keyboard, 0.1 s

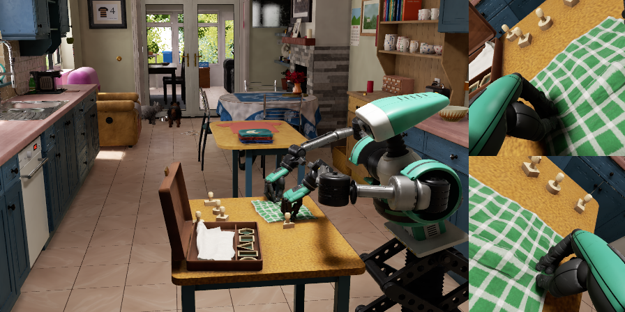R 167 698 2058, 1 100 -10, -97 -1 -25, 3, tips 15 34 125, 24 51 126, 6 54 125, -10 40 64, -21 39 58. L 215 699 1874, -2 99 11, 100 1 9, 0, tips 16 -37 124, 24 -50 126, 6 -53 124, -10 -40 64, -21 -40 58. Base. Camera 714, 0 24 97, 100 0 0

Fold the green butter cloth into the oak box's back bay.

R> x3 ring 0 0 -2 little 0 1 -1 L> ring 0 0 -2 little 0 -1 -1
